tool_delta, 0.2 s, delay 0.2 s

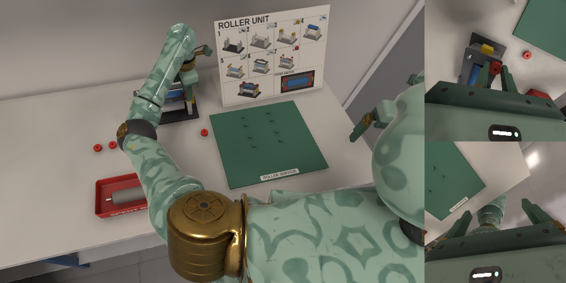R 426 517 325, 0 100 0, 99 0 -16, 110. L -81 609 568, 0 100 -1, 39 0 -92, 26. Base. Camera 1584, 0 85 53, 100 0 0

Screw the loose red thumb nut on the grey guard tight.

R500500500 L500500500500500425515 B500500500
